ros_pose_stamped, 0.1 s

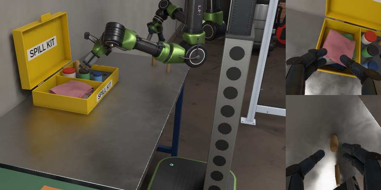R 338 -302 111, -1 0 -100, -64 -77 1, 35, tips 0 -27 146, 12 25 147, -12 26 146. L 485 326 201, 64 0 -77, 11 -99 10, 26, tips 0 22 145, 12 -21 147, -12 -21 146. Base. Camera -96 1570 713, 23 -87 -43, -96 -27 4
right_pose: {position: {x: 0.3381, y: -0.3024, z: 0.1114}, orientation: {x: 0.941, y: -0.338, z: -0.004, w: 0.002}}
right_gripper: {position: 0.0355}
right_thumb: {thumb_x: 0.0000, thumb_y: -0.0269, thumb_z: 0.1456}
right_index: {index_x: 0.0115, index_y: 0.0253, index_z: 0.1467}
right_middle: {middle_x: -0.0115, middle_y: 0.0260, middle_z: 0.1463}
left_pose: {position: {x: 0.4854, y: 0.3257, z: 0.2012}, orientation: {x: 0.937, y: 0.071, z: 0.341, w: 0.026}}
left_gripper: {position: 0.0263}
left_thumb: {thumb_x: 0.0000, thumb_y: 0.0223, thumb_z: 0.1454}
left_index: {index_x: 0.0115, index_y: -0.0210, index_z: 0.1466}
left_middle: {middle_x: -0.0115, middle_y: -0.0213, middle_z: 0.1463}
base: {forward: 0.0000, left: 0.0000, turn_left: 0.000}

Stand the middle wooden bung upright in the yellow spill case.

right_pose: {position: {x: 0.3381, y: -0.3028, z: 0.0947}, orientation: {x: 0.940, y: -0.342, z: 0.000, w: 0.001}}
right_gripper: {position: 0.0310}
right_thumb: {thumb_x: 0.0000, thumb_y: -0.0237, thumb_z: 0.1451}
right_index: {index_x: 0.0115, index_y: 0.0231, index_z: 0.1462}
right_middle: {middle_x: -0.0115, middle_y: 0.0240, middle_z: 0.1463}
left_pose: {position: {x: 0.4854, y: 0.3258, z: 0.2012}, orientation: {x: 0.937, y: 0.070, z: 0.341, w: 0.026}}
left_gripper: {position: 0.0268}
left_thumb: {thumb_x: 0.0000, thumb_y: 0.0228, thumb_z: 0.1454}
left_index: {index_x: 0.0115, index_y: -0.0214, index_z: 0.1468}
left_middle: {middle_x: -0.0115, middle_y: -0.0214, middle_z: 0.1462}
